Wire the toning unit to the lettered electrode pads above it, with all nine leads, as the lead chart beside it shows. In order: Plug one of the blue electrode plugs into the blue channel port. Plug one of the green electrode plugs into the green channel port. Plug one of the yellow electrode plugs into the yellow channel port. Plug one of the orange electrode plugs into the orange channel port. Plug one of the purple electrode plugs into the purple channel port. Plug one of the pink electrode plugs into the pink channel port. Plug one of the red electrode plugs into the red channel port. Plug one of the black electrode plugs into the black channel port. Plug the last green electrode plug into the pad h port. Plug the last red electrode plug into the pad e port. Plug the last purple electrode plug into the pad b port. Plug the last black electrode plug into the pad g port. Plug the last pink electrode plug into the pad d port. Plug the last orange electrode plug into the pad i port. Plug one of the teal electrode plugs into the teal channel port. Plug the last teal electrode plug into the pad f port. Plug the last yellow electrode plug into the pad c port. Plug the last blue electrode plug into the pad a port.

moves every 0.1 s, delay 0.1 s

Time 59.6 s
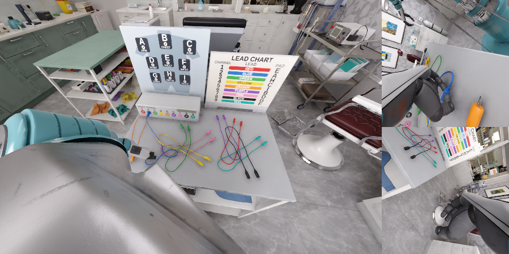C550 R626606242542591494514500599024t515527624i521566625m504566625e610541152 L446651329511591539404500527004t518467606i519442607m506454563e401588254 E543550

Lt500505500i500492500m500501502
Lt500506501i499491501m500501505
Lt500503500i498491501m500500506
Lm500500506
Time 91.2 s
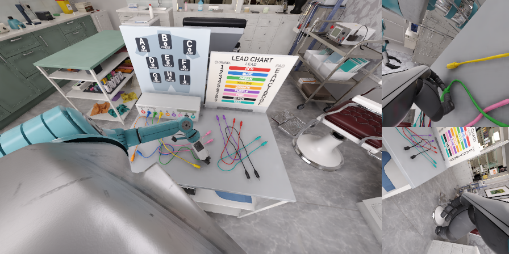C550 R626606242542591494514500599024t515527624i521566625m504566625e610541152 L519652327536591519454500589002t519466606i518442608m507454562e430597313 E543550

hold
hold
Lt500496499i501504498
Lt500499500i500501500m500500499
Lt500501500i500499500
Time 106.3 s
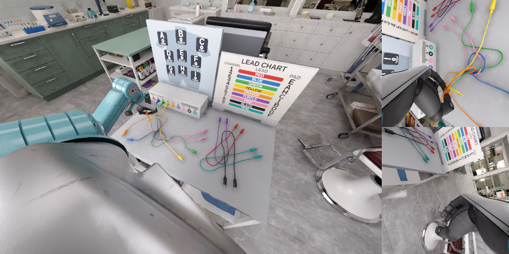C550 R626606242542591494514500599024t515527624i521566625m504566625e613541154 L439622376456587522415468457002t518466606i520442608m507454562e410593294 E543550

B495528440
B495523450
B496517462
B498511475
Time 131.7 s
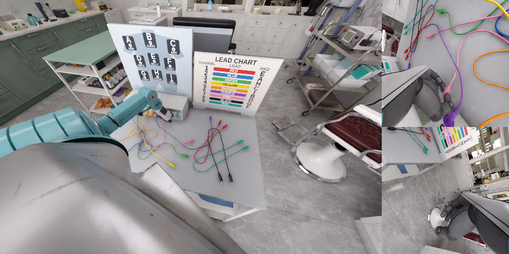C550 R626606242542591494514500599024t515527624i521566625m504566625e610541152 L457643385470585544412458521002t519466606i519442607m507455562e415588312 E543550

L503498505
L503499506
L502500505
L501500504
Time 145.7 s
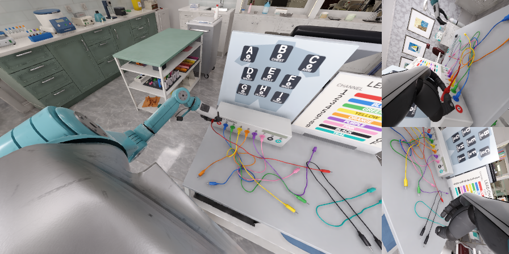C550 R626606245542591495512500599024t515527624i521566625m504566625e611541154 L527622363538588527412526540002t518466606i518442608m507455563e443602312 E542550

E405505
E389506
E391506
E411505
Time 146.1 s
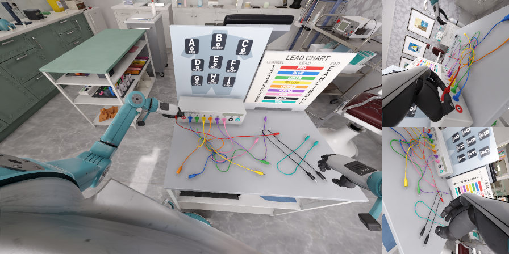C551 R610606293540591512472500596024t515527624i521566625m504566625e633540204 L473621363524588540403526502002t518466606i518442608m507455563e416601283 E519551

E445503
hold
hold
hold
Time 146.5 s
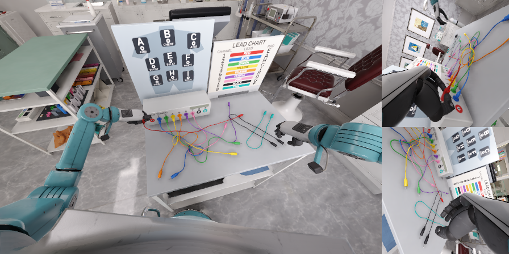C552 R592606319536591521449500586024t515527624i521566625m504566625e635540237 L442621353514588545406526478002t518466606i518442608m507455563e406601261 E505552

hold
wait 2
L504513504499501498500
L508528508499501496500
L510536511499501495500t499493497i502509494
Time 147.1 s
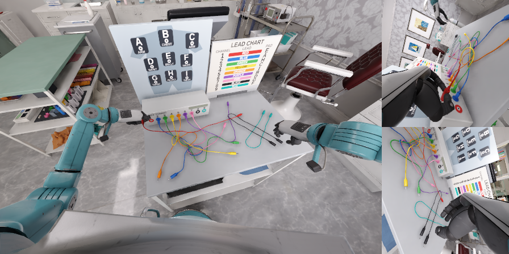C552 R592606319536591522449500586024t515527624i521566625m504566625e635540238 L442623353515588544406527478002t518466606i518442608m507455563e407601261 E504552

L509538514499501495500
L506534515499501496500t499492496i502510493
L503526514500501497500t501490495i503512492
L501514508500500499500t501488494i503513491
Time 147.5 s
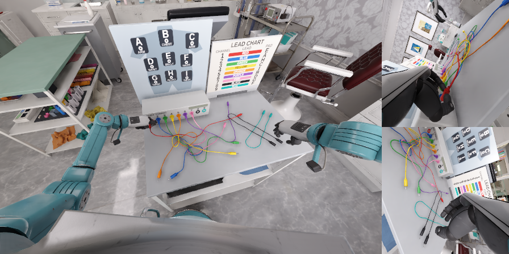C552 R592606319536591522449500586024t515527624i521566625m504566625e635540238 L446639358522588543408533479003t517466606i518442608m507455563e413602266 E504552

L500505502t501486493i503515490
hold
L500500500t500491496i502511493m500500499
Lt500493497i501509494
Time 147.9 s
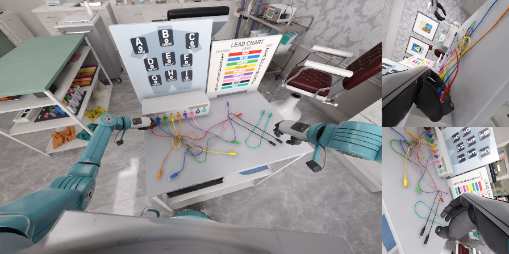C552 R592606319536591522449500586024t515527624i521566625m504566625e635540238 L446643361523588543408534479002t518466606i519443608m507455563e415602268 E504552

hold
hold
hold
hold
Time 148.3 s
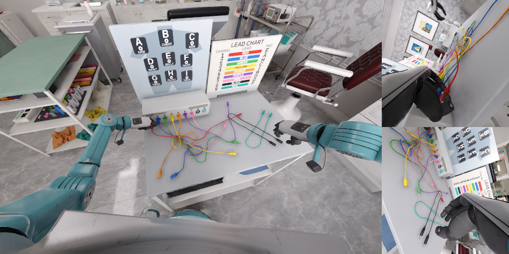C552 R592606319536591522449500586024t515527624i521566625m504566625e635540238 L446643361523588543408534479003t517466606i518443608m507455562e415602268 E504552

hold
hold
hold
hold
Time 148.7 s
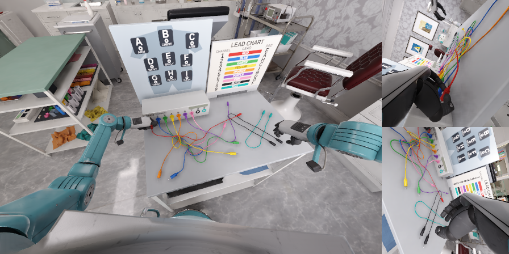C552 R592606319536591522449500586024t515527624i521566625m504566625e635540238 L446643361523588543408534479003t517466606i518443608m507455562e415602268 E504552

L499498503
L498497506
L498498506
L498500505
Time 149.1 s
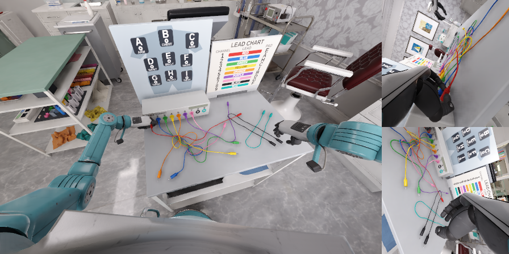C552 R592606319536591522449500586024t515527624i521566625m504566625e635540238 L446642362523588543408534479003t517466606i518443608m507455562e415601270 E504552

L499500504
L499500504
L500500503
L501500503
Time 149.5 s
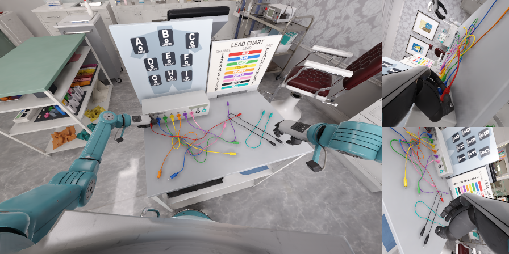C552 R592606319536591522449500586024t515527624i521566625m504566625e635540238 L445642364523588543408534479003t517466606i518443608m507455562e415600272 E504552

L501501502
L501501502t500492496i502510493m500500501
L502501502t500490495i502512492
Lt501488494i503513491
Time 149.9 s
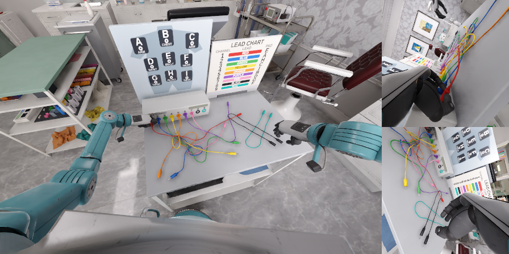C552 R592606319536591522449500586024t515527624i521566625m504566625e635540238 L446642364523588543408534479003t518466606i518443608m507455562e416600273 E504552

L500500502501500500500t500486493i501514490
L499499503502500500500t500483491i498514490
L497499504502499501500t501481490i502516488
L496499504502499501500
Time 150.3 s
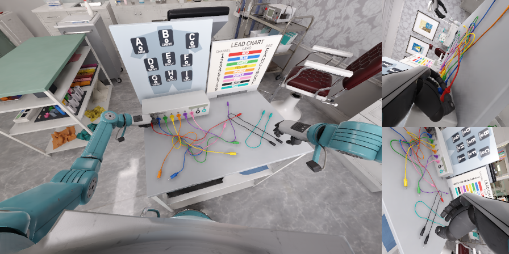C552 R592606319536591522449500586024t515527624i521566625m504566625e635540238 L446642365523587544409534479002t519466606i520444607m507455563e416600273 E504552

L497499503t501482490i503517488
hold
hold
L494499505
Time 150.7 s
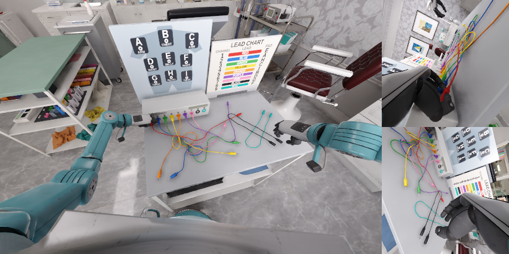C552 R591606319536591522449500586024t515527624i521566625m504566625e635540238 L445642366522587545408534479002t518466606i519443607m507455563e416600273 E504552

L492499508
L492498509501499500500
L493498510
L493498512
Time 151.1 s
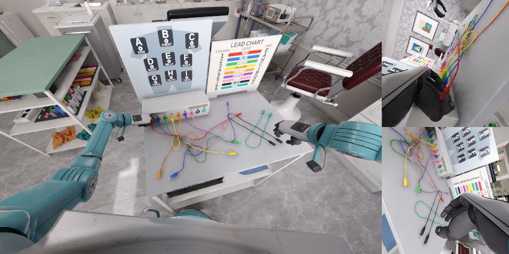C552 R591606319536591522449500586024t515527624i521566625m504566625e635540238 L444643367522587545408534479002t519465606i519443607m507455563e416599274 E504552

L493498511
hold
hold
hold
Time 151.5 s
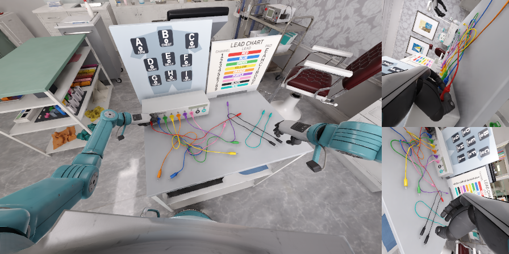C552 R591606319536591522449500586024t515527624i521566625m504566625e635540239 L444643368522587545408534479001t520465605i519442608m507455563e416598276 E504552

hold
Rt500497501i500504501m500498499
Rt500487503i499516503m500487489
Rt499473502i496529501m501479472
Rt500468499i495531498m502481459
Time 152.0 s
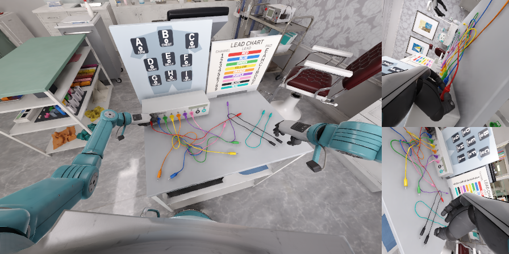C552 R591606319536591522449500586033t515519626i521577628m504558618e635540239 L444643368522587545408534479001t520465605i519442608m507455563e416598276 E504552

Rt500474496i495523496m502491467
Rm501498478
Ri499505498
Rm500500495
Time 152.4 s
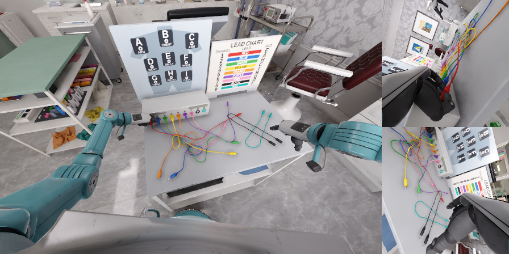C552 R591606319536591522449500586069t515490623i515604624m506544578e635540239 L444643368522587545408534479001t520465605i519442608m507455563e416598276 E504552

hold
R498501505t500508501i500496501 L494498507t500488494i502513493
R495502520t500514502i500491501 L497498503t500496498i501504498
R493504537t501515499i500489500 L500499499t500501500i500499500
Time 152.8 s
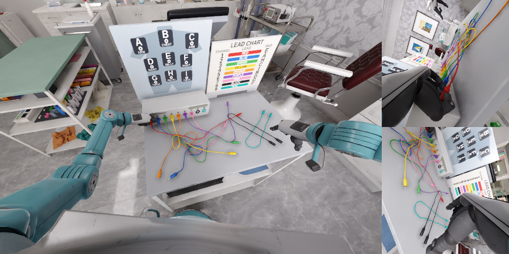C552 R591606321536591522449500586064t515493624i515599626m506544575e635540239 L444642368522586545408534479001t520465605i519442608m507455563e416598276 E504552

R490506550t500513493 L501500498t500501500
R490507556502499501500t500511487 Lt500502500i500498500
R492508555510496505500t501511484i500495490 L500500499t500503500
R496510550517493510500t501510489i500489483 L500498499t499507501i499493499m500501502
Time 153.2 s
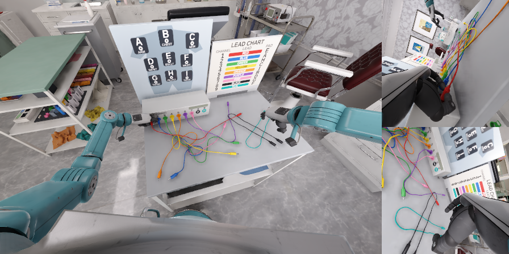C552 R587609342535591524448497585041t515511615i515589625m506544575e630540257 L445642367521586546408534479005t520467606i519440608m507455563e416599274 E504552

R501512540520493512500t501513494i501490484 L499493496t498507500i498492499m500502506
R503513532520494512500i501491490 L497490494t498503501i498495500m500502507
R507517521519498511500t500505499i501490497e497541490 L495487491m500501507
R516523507516508507500t500500499i501493499e497544482 L494482486500498499500m500500506
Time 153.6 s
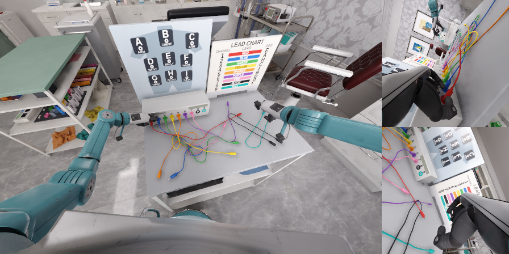C552 R587614360517585551444466576021t517524607i516575608m506544575e627550261 L444639365521586546408534479013t518473606i517433607m507457569e415600272 E504552

R522527495512517504500i501495500e495542480 L493477480499495498500
R523523486507524501500i500496500 L487471472499490496500
R520519480500529497500t500502500i500497500 L481466466498485494500e487510455
R517516478494531495500t501504500 L477464462498482493500
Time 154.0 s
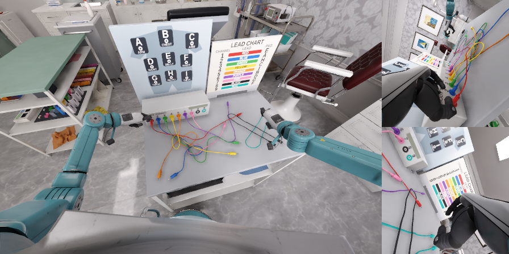C552 R596624358528578556468453582018t517523606i517568608m506544575e625566255 L439628355519586547413537468013t518473607i517433608m507457574e409603261 E504552

R516515478490531496500t500501500 L476464461499482493500
R514513480487531497500t501504499i501495498m500500498 L476466463500482493500
R512511482486531498500t500501500i500499500m500500499 L476469465500482493500
R511510485486530499500t500503499i500496499m500500499e481509524 L479475470500481492500e510505463
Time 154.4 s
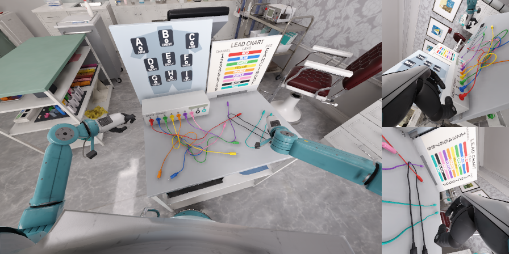C552 R603630348550583525507467594012t517527606i518565607m506544574e621571258 L429612339514585551429544446013t518473607i517433608m507457574e405605240 E504552

R510510488485530501500t500500501i499502501m500500501 L483481476501482493500e516506470
R510509491485530503500i500502501 L490489486501489496500
R509508492486529504500 L496496496500496498500
R507509493488526505500
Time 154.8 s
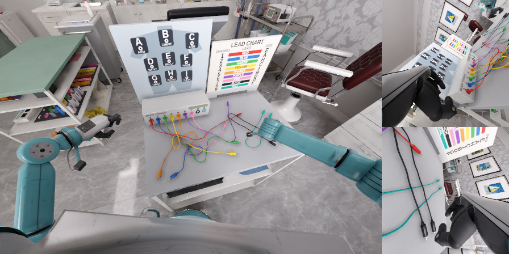C552 R608634341550585485549487586012t517528607i517566608m506544574e613575268 L423605331510584554445550433013t518473607i517433608m507457574e410607227 E504552

R505510494490522505500
R503507496494513503500
hold
hold
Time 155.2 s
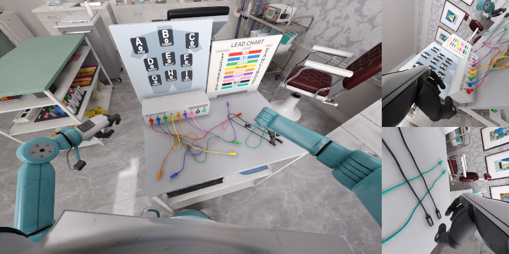C552 R609638338538585462570500571013t517527607i518567608m506544574e605577275 L422605331511584554445550433013t518473607i517433608m507457574e410607227 E504552

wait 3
R501500500 L501500500
R502500501
L501500500
hold
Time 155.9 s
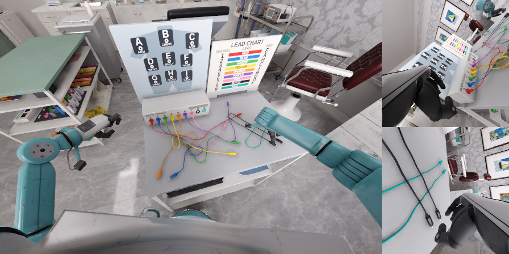C552 R610638338538585463570500572013t517527607i518567608m506544574e605577275 L423605331511584554445550433013t518473607i517433608m507457574e410607227 E504552

hold
R501513499500503500500
R503526498501505501500
R502529498
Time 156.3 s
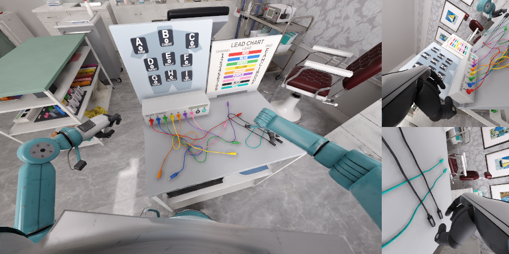C552 R610642338537585462572500570013t517527607i518567608m506544574e604578275 L423605331511584554445550433013t518473607i517433608m507457574e410607227 E504552

R501524499500501500500
R500517500
R500510500
R500505500
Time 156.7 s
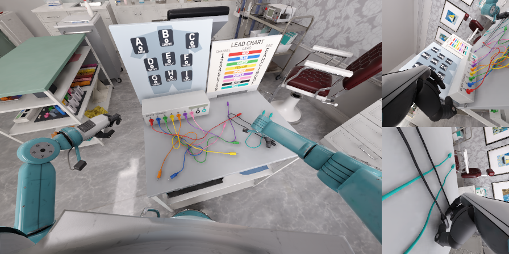C552 R610650338536585461573500568012t517527607i518566607m506544574e599582276 L423605331511584554445550433013t518473607i517433608m507457574e410607227 E504552

hold
Rt501500500
hold
Rt501503500i500498501
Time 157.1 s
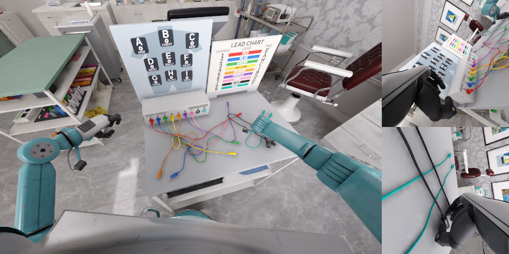C552 R611651338536585462573500568012t517528606i518566607m506544574e599582276 L423605331511584554445550433013t518473607i517433608m507457574e410607227 E504552

Rt501505500i500496501
hold
Ri501496500
Ri500495500
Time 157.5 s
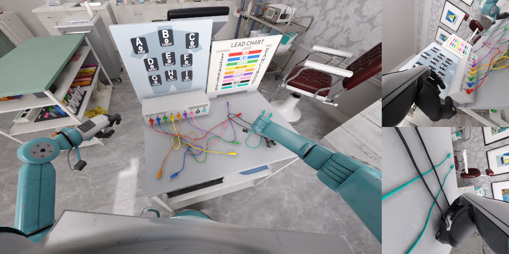C552 R611650339536585462573499568007t517532606i518564607m506544574e599582276 L423605331511584554445550433013t518473607i517433608m507457574e410607227 E504552

Rt500501500
Rt500502501i500496501
Ri500496501
Rt501499501i500501501
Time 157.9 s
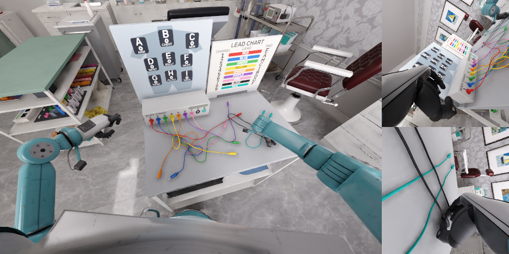C552 R611650339536585462573499568003t517533606i518560607m506544574e599582276 L423605331511584554445550433013t518473607i517433608m507457574e410607227 E504552

Rt501505497i501495497m500500499
Rt502513493i502488493m500500497
Rt503517490i503483490
Rm500500497
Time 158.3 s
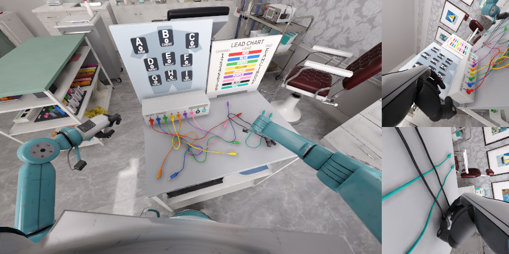C552 R611651339536585462573500568002t517535605i518559606m506544572e599582276 L423605331511584554445550433013t518473607i517433608m507457574e410607227 E504552

Rt503517491m500500497
Rt502517490i502483491m500500497
Rm500500497
hold
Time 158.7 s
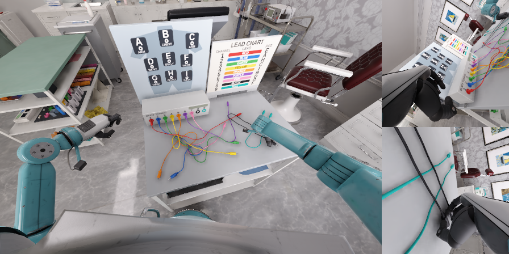C552 R611650339536585462573499568001t518535606i520559607m506544569e599582276 L423605331511584554445550433013t518473607i517433608m507457574e410607227 E504552

R498502499i502483490m500500497
R499487500
R501469503500499502500m500500497e516485499
R505454506504495509500t502516491i502485491m500500497e531476491
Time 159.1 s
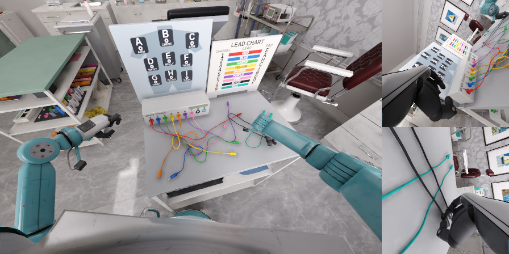C552 R610647338536585462573500568001t518535606i519559607m506544566e600581275 L423605331511584554445550433013t518473607i517433608m507457574e410607227 E504552

R508449508507491518500t502517489i503483489m500501498e541473480
R511446511509488525500e541471475
R511443514509487528500m500501499e535470476
R512440518509487528500e526471482
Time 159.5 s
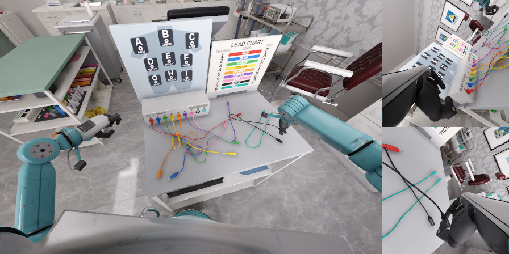C552 R613625343515596475561511579001t519535606i518558607m506545563e615571269 L423605331511584554445550433013t518473607i517433608m507457574e410607227 E504552

R512440520507486528500
R512440521505484527500
R512441521504483525500
R508446519503478520500
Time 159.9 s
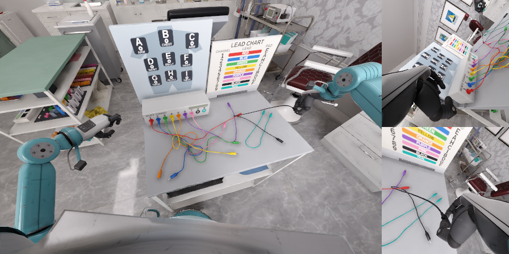C552 R617600352480596483535523591001t519536605i518558607m506545562e622559265 L423605331511584554445550433013t518473607i517433608m507457574e410607227 E504552

R503455514503473515500
R495471505504470508500
R489488495507469502500
R486505487510470497500
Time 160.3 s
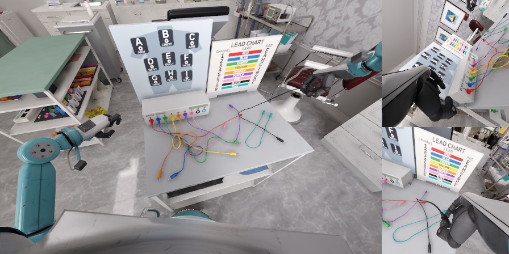C552 R616583356470593477491521597001t519536605i518558607m506545562e617550276 L423605331511584554445550433013t518473607i517433608m507457574e410607227 E504552

R484515482513471494500t500515492i503485490
R482523478516472492500t500513493i503486491
R482527476518474492500t500514492i503485490
R482530474520476493500t501516490i503483488e520516454
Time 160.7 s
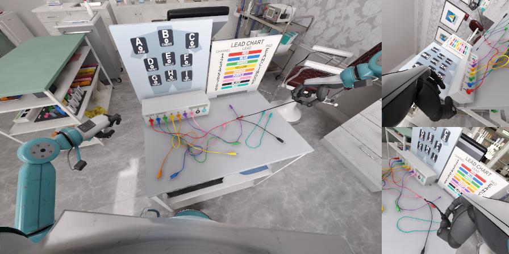C552 R609590348488599488452505588001t518536605i519558607m506545562e621558268 L423605331511584554445550433013t518473607i517433608m507457574e410607227 E504552

R482532473522477495500t502516491
R483533472523478497500
R484532473524479498500
R485531475526480500500
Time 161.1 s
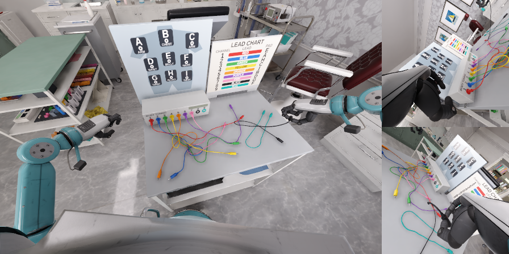C552 R602604338495598519425484564001t517536605i519558607m506545562e629563247 L423605331511584554445550433013t518473607i517433608m507457574e410607227 E504552

R487530477525482502500
R489529480517488502500
R489526482508494501500t502512494i503486491
R493516489t501508496i502490493m500501499
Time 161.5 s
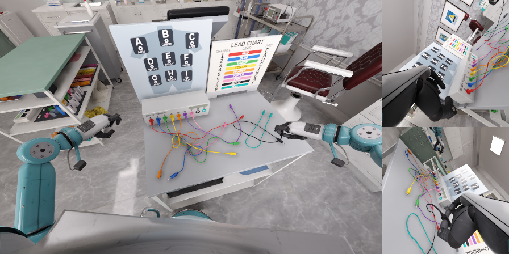C552 R596616330486588545414466539001t517536605i519558607m506545562e630568232 L423605331511584554445550433013t518473607i517433608m507457574e410607227 E504552

R497506496t501505498i502492495
hold
Rm500499501
hold
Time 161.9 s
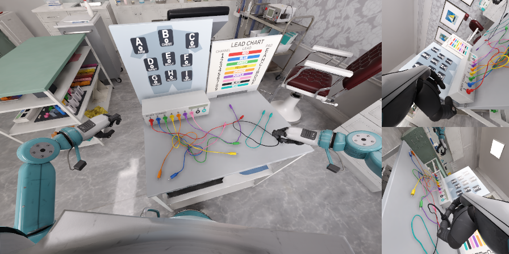C552 R595618328486588546414466538002t518535606i519558607m506546562e629570230 L423605331511584554445550433013t518473607i517433608m507457574e410607227 E504552

B500499502
B500498509
R501500500 B500497521
B500496533
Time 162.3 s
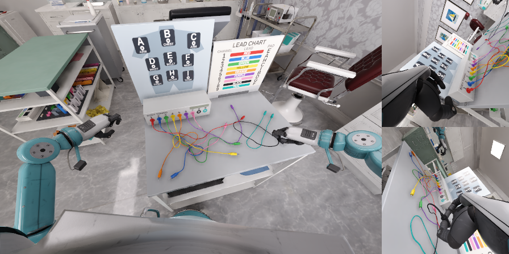C552 R595618328486588546414466538002t518535606i519558607m506545563e629570229 L423605331511584554445550433013t518473607i517433608m507457574e410607228 E504552

B500495544
R500500500501500500500 B500494553
B500492561
B500491568
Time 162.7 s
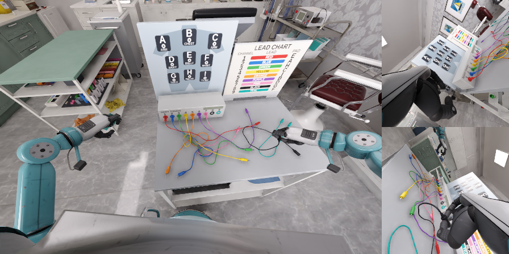C552 R595618328486587546414466538002t518535606i519558607m506545563e629570227 L423605331511584554445550433013t518473607i517433608m507457574e410607229 E504552

B501491572
B501491574
B500491574
B500491572
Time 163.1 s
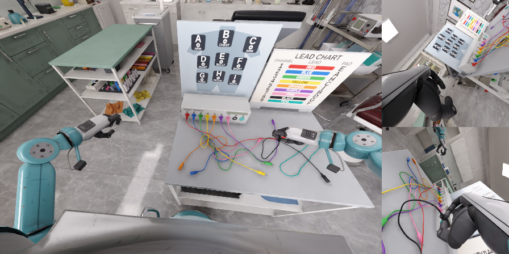C552 R595618328486587546414466538002t518535606i519558607m506545563e629570226 L423605331511584554445550433013t518473607i517433608m507457574e410607230 E504552

B500491568
B500492562
B500493554
B500494545
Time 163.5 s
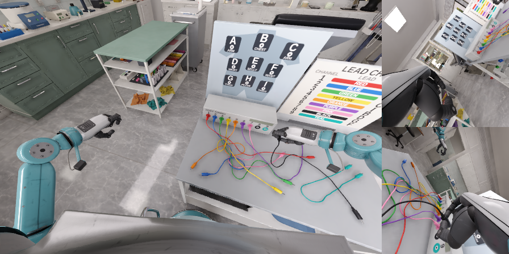C552 R595618328486587546414466538002t518535606i519558607m506545563e629570227 L423605331511584554445550433013t518473607i517433608m507457574e410607229 E504552

B500496535
B500497523
B500499511
hold
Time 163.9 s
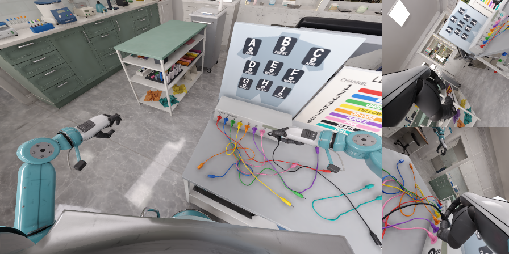C552 R595618328486587546414466538002t518535606i519558607m506545563e629570229 L423605331511584554445550433013t518473607i517433608m507457574e410607227 E504552

hold
hold
hold
hold
